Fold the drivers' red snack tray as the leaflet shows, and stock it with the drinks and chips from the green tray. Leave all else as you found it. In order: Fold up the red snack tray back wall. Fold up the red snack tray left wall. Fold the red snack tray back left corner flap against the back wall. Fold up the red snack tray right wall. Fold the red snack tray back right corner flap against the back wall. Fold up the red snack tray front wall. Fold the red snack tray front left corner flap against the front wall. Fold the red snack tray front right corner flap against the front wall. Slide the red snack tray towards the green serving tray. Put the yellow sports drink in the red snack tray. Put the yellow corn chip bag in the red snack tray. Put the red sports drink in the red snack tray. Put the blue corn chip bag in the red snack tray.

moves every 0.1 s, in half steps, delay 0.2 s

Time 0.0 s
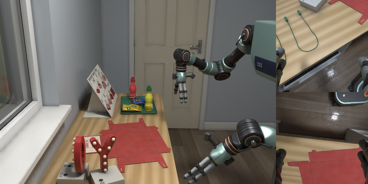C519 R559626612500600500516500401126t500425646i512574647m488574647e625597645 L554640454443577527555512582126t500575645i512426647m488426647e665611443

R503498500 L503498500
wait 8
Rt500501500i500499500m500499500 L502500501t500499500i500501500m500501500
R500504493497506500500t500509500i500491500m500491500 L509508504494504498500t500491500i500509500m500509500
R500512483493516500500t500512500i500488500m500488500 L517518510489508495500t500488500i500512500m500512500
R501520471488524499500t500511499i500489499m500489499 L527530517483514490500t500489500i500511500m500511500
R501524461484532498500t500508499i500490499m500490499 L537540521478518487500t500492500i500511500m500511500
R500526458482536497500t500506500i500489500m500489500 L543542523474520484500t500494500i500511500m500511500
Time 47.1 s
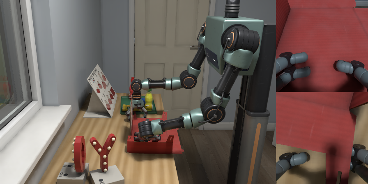C519 R499680644502600495403501477046t500468629i512531631m488531630e576611644 L514678579507564577599502489042t500531630i512470630m488475627e584613528

R501470491470494494500 Lm500486509
R500468486464496492500 Lm500485509
R501472478460498491500i500497499 Lm500483510
R499474470461500489500i500497499 Lm500482510
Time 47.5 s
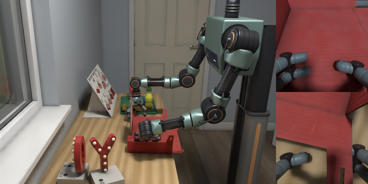C519 R499677643505598483403501474045t500469629i512531631m488530630e574609648 L514678579507564577599502489042t500531630i512470630m488475627e584613528

R499476463461500489500 Lm500481510
R499472463469500492500 Lm500480509
R499470467482500497500 Lm500480509
R498472472 Lm500479509
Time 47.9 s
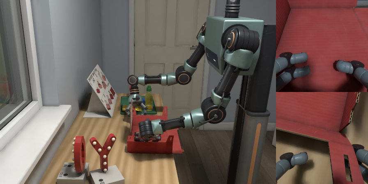C519 R499671636513588454404501474044t500469629i512529630m488530630e568606654 L514678579507564577599503489042t500531630i512470630m488474629e584613528

R499478477 L506522495499500492500
R498482482502500504500i500501500 Lm500478509
R498490486504500512500 L505524496
R498496486507502522500i500502501 L505524496499500494500m500478508
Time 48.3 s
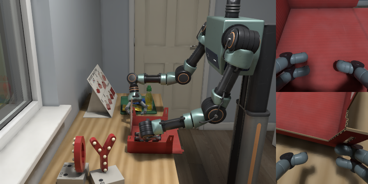C519 R499665631513586450403500474043t500469629i512527629m488530630e570607652 L514678579507564576599502490043t500531630i512470630m488473629e584613528

R497502490508502530500i500503501 Lm500477508
R498506489511506533500
R499506487518512530500i500503502 Lm500476508
R500504483523518523500i500503502
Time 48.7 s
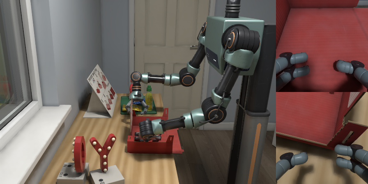C519 R499664629501588453404487475043t500469629i512528629m488530630e577610652 L514678579506564576599502490043t500531629i512470630m488473629e584613528

R498502482523520519500i500503502
R499506484518518513500i500503502
R497512493 Lm500476507
R496514499
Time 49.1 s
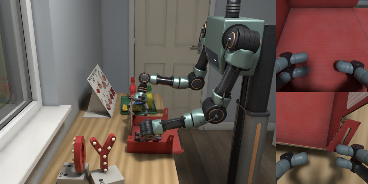C519 R499665627478592469405472483044t500469629i512530631m488530630e591615643 L515678579506564576599502490043t500531629i512470630m488472629e584613528

R494514501 L502524497m500476507
R496512499
hold
Rt500500501
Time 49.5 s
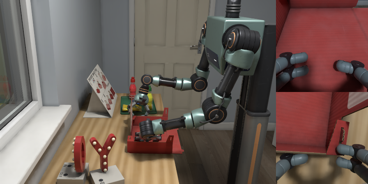C519 R499666626476593471406471485045t500469629i512531631m488530630e591615642 L515678579506564576599502490044t500532629i512470630m488471629e585613528

Ri500500501
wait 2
R496498499497500493500
R496484502492498487500i500499501
R495466504486494478500i500499500
R498454503481490472500t500505500i500497499m500496500
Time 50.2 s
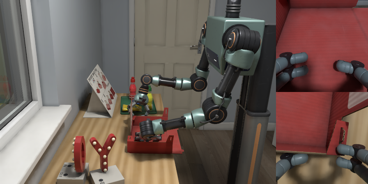C519 R499665626479593469405474485045t500469630i512531631m488530630e589614644 L515678579506564576599502490044t500532629i512470630m488471629e585613528

R514462488478488472500i500497499m500495500
R535476468475488473500t500502499i500498499m500499500
R553488449473488476500t500506497i500494498m500496499
R563494439472490480500t500500499i500499500m500499500
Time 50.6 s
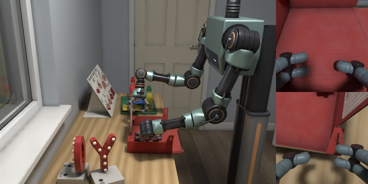C519 R501658625497590457403487481038t500473630i512529631m488526630e582612648 L515678579506564576599502490044t500532629i512470630m488471629e585613528

R574504437475494490500t500504499i500495499m500495499
R583508441479500502500t500499501i500499501m500500501
R586512451483508517500t500502500i500497500m500498500
R584516457486514527500t500498501i500501501m500502501
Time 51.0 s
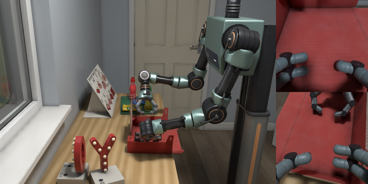C519 R516657613508581442403493477032t500476628i512525630m488524630e587614646 L515678579506564576599502490044t500532629i512470630m488471629e585613528

R581516462489516529500
R580516463491516530500
R577516464490516532500
R576520466490516532500
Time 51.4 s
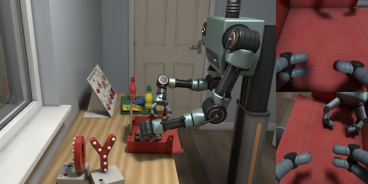C519 R536660603485574434405471489034t500474629i512525631m488525631e623613643 L515678579506564576599502490044t500532629i512470630m488471629e585613528

R570532471491514533500
R563546474493510534500
R553568481496506537500
R538580488498504533500 Lm500478508
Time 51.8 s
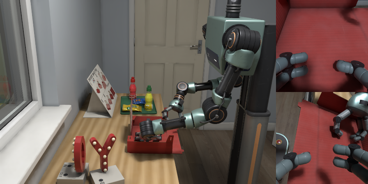C519 R551666596462563433414448500034t500474629i512525631m488525631e647603635 L515678579506564576599502490044t500532629i512470630m488470629e584613528

R526576494500502527500
R512558496502502521500
R488530499501500513500
R470510498
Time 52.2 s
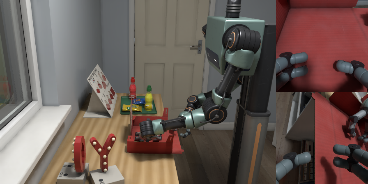C519 R557680594448553433427432502034t500474629i512525631m488525631e650601633 L515678579506564576599502490044t500532629i512470630m488470629e584613528

R457500499 Lm500479508
R457498499501500498500
R470490498
R487480498
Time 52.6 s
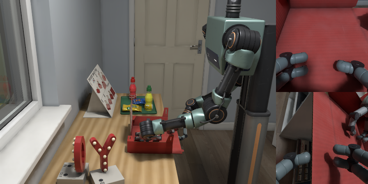C519 R551680594447552433429430502034t500474629i512525631m488525631e646604633 L515678579506564576599502490044t500532629i512470630m488471629e585613528

R494468498501500496500
R492460497500500493500
R483456496498500489500t500502499
R476456495499500484500t500504498
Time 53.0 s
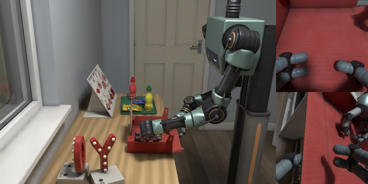C519 R549676594448554434427431502037t500471631i512525631m488525631e646604632 L515678579506564576599502490044t500532629i512470630m488471629e585613528

R466460496499500477500t500506497
R457466494499500470500t500507497
R453476494498500464500t500508497
R453484494498502462500t500509497 Lm500480508
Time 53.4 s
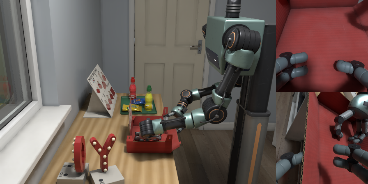C519 R545668593457560433418443502039t500469631i512525631m488525631e644605631 L514677579506564576599503490045t500532629i512470630m488470629e585613528

R455492495499502460500t500509497 Lm500484507
R455498495499500460500t500508497 Lm500486507
R452504495499500463500t500507497 Lm500488507
R452508495498500464500 Lm500489507
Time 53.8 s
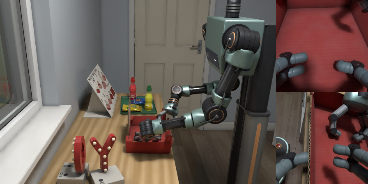C519 R538667593474569432406467502034t500474629i512525631m488525631e630611631 L514678578505564576599504490047t500532629i512470630m488464630e584613528

R455510498500500473500 Lm500490507
R464510499500500486500t500505500 Lm500491507
R476508500 Lm500492507
R486504500501502498500t500504500 Lm500492507
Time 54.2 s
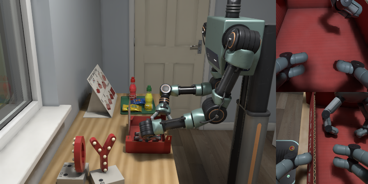C519 R531668592487572432401485502033t500476628i512525631m488525631e617615631 L514678578505564576599504490047t500531630i512470630m488465631e584613528

Rt500503500 Lm500493507
R494502498500500500500t500502501 Lm500493507
Rt500500501i500496500m500496500 Lm500494507
R498504499498500499500t500499501i500495500m500495500 Lm500495507
R503504500500500497500t500498501i500495500m500495500
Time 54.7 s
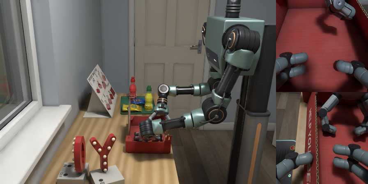C519 R531669592488573432401486503032t500476628i512525631m488525631e616615631 L514678578505564576599504490046t500531629i512470630m488466631e584613528

R510504500499498494500i500495500m500495500 Lm500495507
R516504499500498493500i500495500m500495500 Lm500495507
R517506500501498491500i500495500m500495500 Lm500496506
R517506500500500490500i500495500m500495500
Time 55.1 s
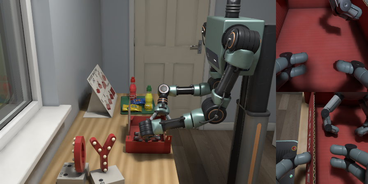C519 R533669592490572432401489502029t500473630i512519631m488519631e616615631 L513677578505564576599504490046t500531629i512470630m488468631e584613528

R516506499500500490500i500495500m500495500 Lm500496506
R514506500500500490500i500495500m500495500
R510506500500498490500i500495500m500495500 Lm500497506
R507504500i500495500m500495500
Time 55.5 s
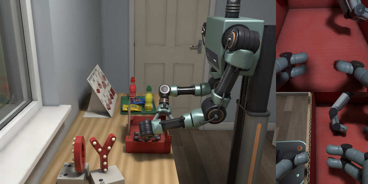C519 R537669592495573432400495502023t500473630i512513631m488513631e618615631 L513677578505564576599504490045t500532629i512470630m488468631e584613528

R500502500500500497500i500495500m500495500 Lm500497505
R500502500i500495500m500495500 Lm500497505
R497508500t500507498i500499499m500499499
R496512499t500513496i500497497m500497497
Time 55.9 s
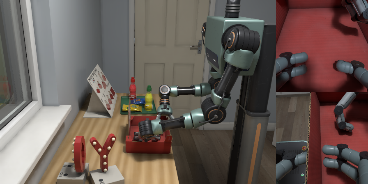C519 R538670592498573432400499502017t500473630i512507631m488507631e617615631 L513677578505564576599504490045t500532629i512470630m488469631e584613528

R493516500t500517492i500493494m500493494 Lm500498505
R493514500t500517491i500490493m500490493
R493510503i500493495m500493495
Rt500512495i500492497m500491496 Lm500499504
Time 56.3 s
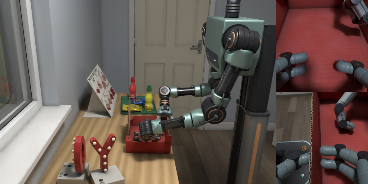C519 R538672592498573432400499502004t500483627i512503628m488503628e617615631 L513677578505564576599504490045t500532629i512470630m488468631e584613528

R498506503501500498500t500513495i500491497
Rm500490496
Ri500490495 Lm500500504
R497508500t500513493
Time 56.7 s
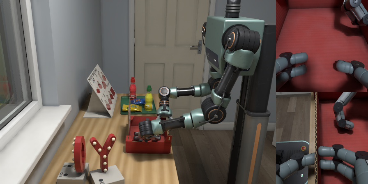C519 R538672592498573432400499502000t500486627i512501628m488502628e616615631 L513678578505564576599504490045t500532629i512470630m488468631e584613528

Rm500490494 L514522498
R497508500 L514502498503500490500m500501504
L513478495505498489500
L509450487503488492500
L500426473500476500500m500502498
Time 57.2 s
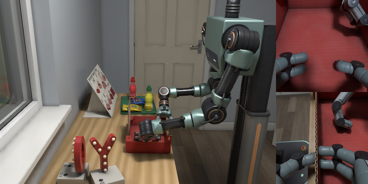C519 R537672592498573432400500502000t500486627i512501628m488501628e616615631 L514677578507564577599502490046t500532629i512470630m488467633e584613528

L502428460498468503500m500501497
L502444452502464504500m500501497
L501452437505462503500
L499458418505464503500m500500499
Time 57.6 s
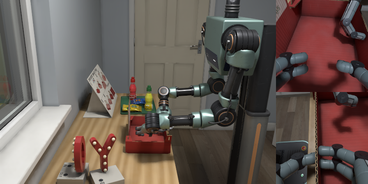C519 R537672592498573432400500502000t500486627i512501628m488501628e616615631 L514663571490563577599502511044t500532630i512470630m488470632e598616525

L499472401502476504500
L500488392500488503500
L501498385
L509504391502498501500
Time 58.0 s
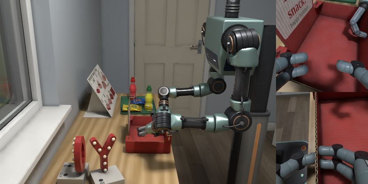C519 R537672592498573432400500502000t500486627i512501628m488501628e616615631 L514657552475562574596504528044t500532629i512470630m488470631e607615507

L542508424
L577510461
L582508495500500500500
L566506507
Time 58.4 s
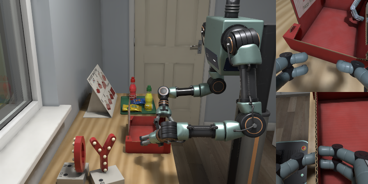C519 R537672592498573432400500502000t500486627i512501628m488501628e616615631 L521658535474561575596504529044t500532629i512470630m488470631e615610489

L534504517
L511502525
L499502539
L498502548
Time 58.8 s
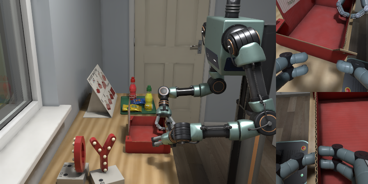C519 R537672592498573432400499502000t500486627i512501628m488501628e616615631 L530659537474561575596505529044t500532629i512470630m488470631e623608487

L499502546
L500502534
L501504523t500499500
L501504513
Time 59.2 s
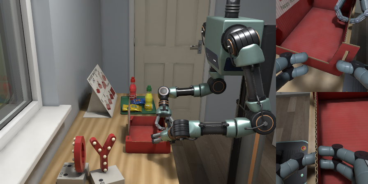C519 R537672592498573432400499502000t500486627i512501628m488501628e616615631 L530659547474561575596504529044t500531629i512470630m488470631e623611499

Rt500513493i500490493 L500504507
hold
hold
hold
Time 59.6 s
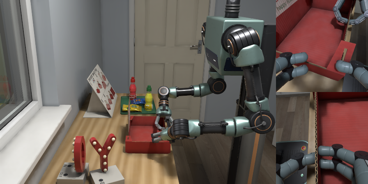C519 R537672592498573432400499502000t500486627i512501628m488501628e616615631 L530660548475561575596504529043t500531629i512470630m488470631e623612501

Lt500501501
R503508500
L499502502
L499506504
L500508507500498500500
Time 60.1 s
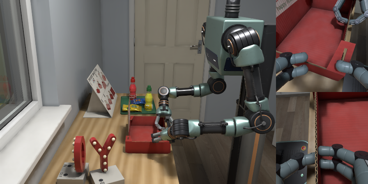C519 R537672592498573432400499502000t500486627i512501628m488501628e616615631 L530660548475561575596504529044t500531629i512470630m488470631e623612501

L500510507
L499512504
L499512502
L499510502
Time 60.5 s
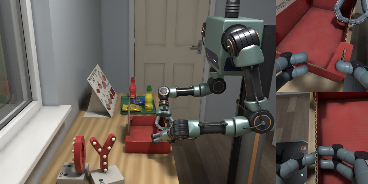C519 R537672592498573432400499502000t500486627i512501628m488501628e616615631 L530662549474561575595504530044t500531630i512470630m488470631e623612503

L500508500
L500508500
hold
hold
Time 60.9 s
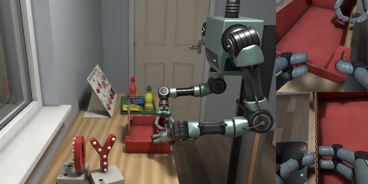C519 R537672592498573432400499502000t500486627i512501628m488501628e616615631 L530663550474561575595504530044t500531629i512470630m488470631e623612503

R504502501t500507497i500494497m500495497
R504492501t500500501i500499500m500499500
R503474502t500498500i500501500m500501500
R498454503t500497499i500503499m500503499
R486434510497504500500t500496499i500504499m500504499 Lt500500502
R469428520493510503500t500493501i500513501m500512501
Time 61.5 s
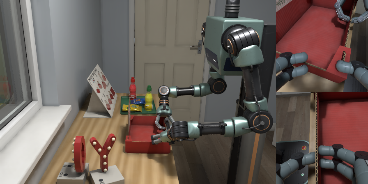C519 R538669592498573432400500502002t500484628i512502629m488502629e617615631 L530663549475561575595503530044t500531629i512470630m488470631e623612503

R444446531489520505500t500486502i500520502m500520502
R423472539487526505500t500485503i500518502
R412484548485530507500t500491502i500516501m500517501
R417488554485530507500t500498501 Lt500500502
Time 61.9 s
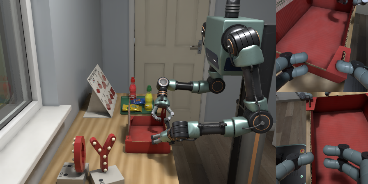C519 R531658596492571430400498509020t500476629i512513629m488513630e615615637 L530663550474561575595503530044t500531629i512470630m488470631e623612503

R435492571488524506500t500501500i500506500
R458500588492516504500
R482504598496508502500t500501499
R499508602
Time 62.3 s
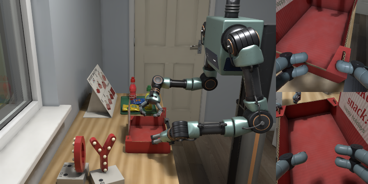C519 R514655609475563426405496529044t500468630i512529630m488529631e607613656 L530663550474561575595503530044t500531629i512470630m488470631e623612503

R514510598
R529510584 Lt500500502
R559510549
R584510513
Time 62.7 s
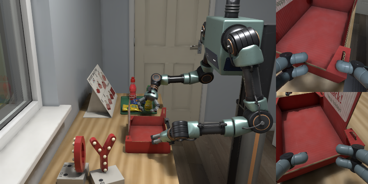C519 R514656630472562426405496532044t500469629i512530630m488530631e609606674 L530663550475561575595503530044t500531629i512470630m488470631e623612503

R583508490
R561506487
R531504480
R509504474 Lt500501502
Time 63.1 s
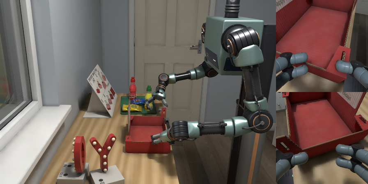C519 R529658633472562426405495532044t500469629i512530630m488530631e622600681 L530663550474561575595504530043t500530629i512470630m488470631e623612503

R499502467
R500502466
R499506470 Lt500501502
R499508477
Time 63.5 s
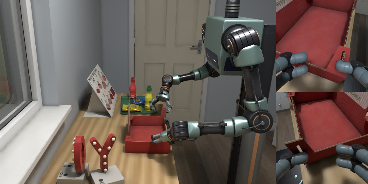C519 R531659629472561426405496532044t500469629i512530630m488530631e624601677 L530663550474561575595503530043t500531629i512470630m488470631e623612503

R500510483
R499512487 Lt500502502
R499514492t500499501
R498514496
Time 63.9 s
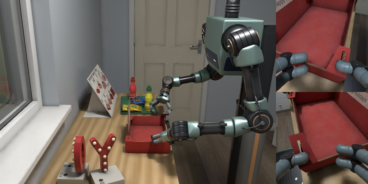C519 R532661624472562426405496532043t500470629i512530630m488530631e624605671 L530663550474561575595503530043t500531629i512470630m488470631e623612503

R498512499t500498501
R500508500
hold
hold
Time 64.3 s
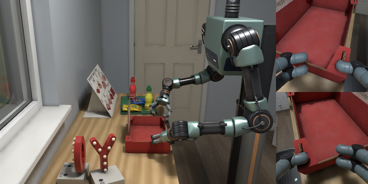C519 R531663623472561426405496532044t500469629i512530630m488530631e624606670 L530663550474561575595504530044t500531629i512470630m488470631e623612503

hold
R500484500502502501500t500508501i500492500m500492500 L501486498
R497466500502506501500t500512501i500488500m500488500 L502464497499496502500
R487462501500518500500t500509500i500492500m500491500 L505456486499484502500
R483478503500530497500t500504497i500497498m500496498 L511466474498470499500t500499499
R480488501500538497500t500497500i500497500m500497500 L515476464498462499500t500499498
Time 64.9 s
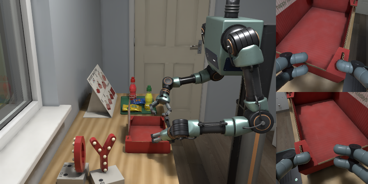C519 R530659623470562427406496535028t500477630i512522631m488522631e625604672 L530658549473562574595504532045t500532631i512470630m488470631e626611501

R478496499501540498500t500499500m500497500 L514484463500460500500
R477500501501538498500t500502501i500497501 L513490465500460500500
R476500503501538498500t500501500i500499500m500499500 L513490465500460500500
R477500501501538498500t500507497i500494498m500494498 L512490466498460499500
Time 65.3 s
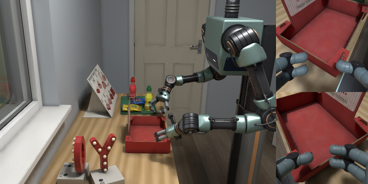C519 R526657624454563437418498558024t500478629i512518630m488518630e630604668 L532654542455563564583503555044t500531630i512470630m488470631e638605496

R477500501500540497500t500503500i500499500m500500501 L513490468498460499500
R477500501500540497500t500503499i500497499m500498499 L514490466498460499500
R477502501501538498500t500499501i500502501m500502501 L513490465498460499500
R477502501501538498500t500499501 L510490465498460499500
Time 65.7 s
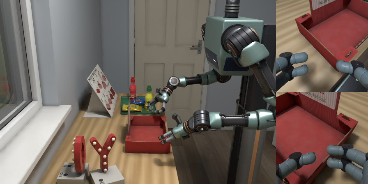C519 R520657624440564452437499578016t500483628i512515630m488515630e634607659 L534652534440564548565503576044t500531629i512470630m488470631e648599496

R477500501501538498500 L510490468498460499500
R474498501500540497500 L512490466498458499500
R476500500500538497500 L510492468498460499500
R476500500501538498500 L509492474500468500500
